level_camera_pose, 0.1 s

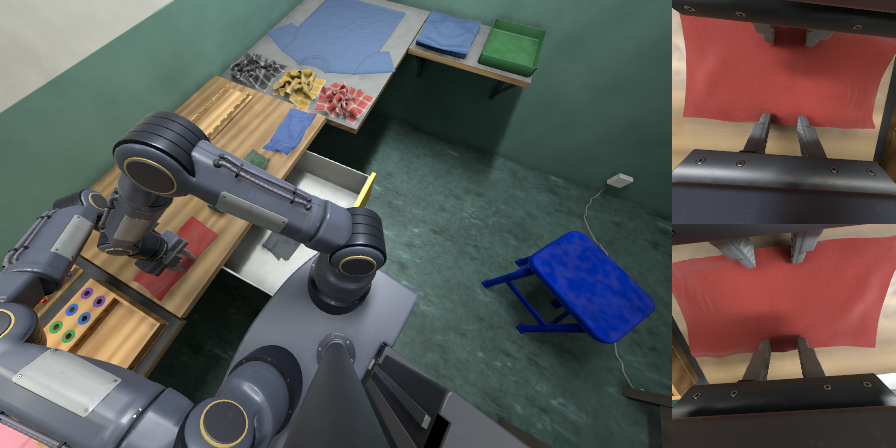R -462 689 179, 1 100 0, 52 0 86, 34. L -550 688 230, 14 99 -9, -52 0 -86, 34. Base. Head -55 66. Camera 1533, 0 91 41, 100 0 0
R385672295501600500552500586034 L362672308514599491448500414034 B500500500 E500500

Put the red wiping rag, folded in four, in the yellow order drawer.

R385675295500600500552500586034 L362674308513599492448500415034 E501500
